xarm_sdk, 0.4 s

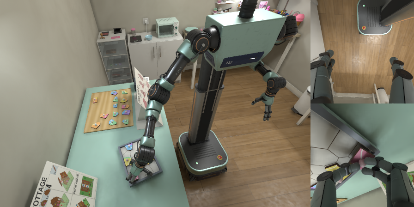R 381 -677 42, -7 -39 -92, 80 -57 18, 4, tips 0 -13 130, 12 12 132, -12 6 130. L 173 242 85, 0 -3 -100, -100 7 0, 126, tips 0 75 145, 12 -74 147, -12 -74 147. Base. Camera 777 -588 930, -71 12 -69, 22 97 -5
right.set_servo_cartesian([381.0, -677.3, 41.6, 169.0, 20.9, 50.9])
right.set_gripper_position(30)
right.move_thumb(0.0, -12.7, 130.0)
right.move_index(11.5, 12.0, 131.9)
right.move_middle(-11.5, 5.6, 130.1)
left.set_servo_cartesian([172.9, 242.2, 85.0, 179.9, -1.9, -93.8])
left.set_gripper_position(850)
left.move_thumb(0.0, 75.1, 145.4)
left.move_index(11.5, -74.1, 146.5)
left.move_middle(-11.5, -74.1, 146.5)
base.move(0.0, 0.0, 0.0)

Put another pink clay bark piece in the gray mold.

right.set_servo_cartesian([380.2, -676.9, 36.1, 168.9, 20.6, 51.2])
right.set_gripper_position(0)
right.move_thumb(0.0, -9.9, 128.7)
right.move_index(11.5, 8.1, 129.9)
right.move_middle(-11.5, 5.8, 130.2)
left.set_servo_cartesian([172.8, 242.2, 85.0, 179.9, -1.8, -93.9])
base.move(0.1, 0.0, 0.0)
